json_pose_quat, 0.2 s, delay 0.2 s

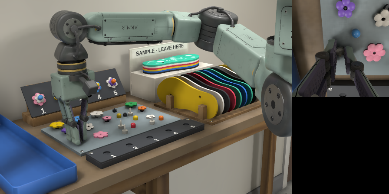R 655 208 21, 0 0 -100, 4 -100 0, 12. Base. Camera -98 581 357, 76 -58 -29, -61 -79 -3
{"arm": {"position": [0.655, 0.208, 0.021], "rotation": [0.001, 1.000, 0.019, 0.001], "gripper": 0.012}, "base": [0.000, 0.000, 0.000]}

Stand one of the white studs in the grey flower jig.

{"arm": {"position": [0.655, 0.208, 0.029], "gripper": 0.009}}
